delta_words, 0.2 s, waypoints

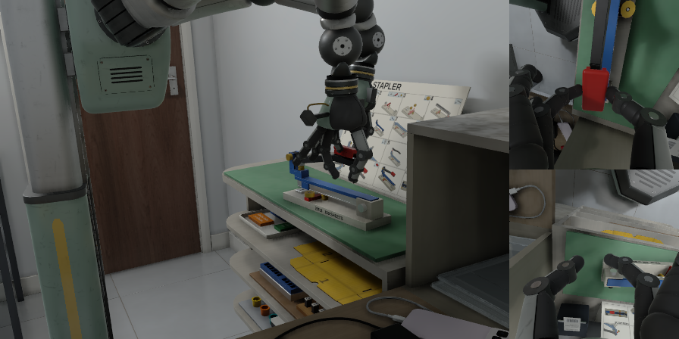R 153 258 933, 0 100 0, -65 0 76, 25, tips 0 -22 145, 23 103 129, 0 21 147, -23 102 129. L 192 249 1112, -22 97 -13, 83 26 49, 26, tips 0 23 144, 23 -78 145, 0 -21 146, -23 -79 145. Base. Camera 1203, -2 25 97, 100 6 0

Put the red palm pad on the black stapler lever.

R right 0 tipaway 0 close 1t500500500i500499500m500500500r500500500 L left 1 down 1 near 1 close 15t500486495i500499500m500521492r500500500 B500500500
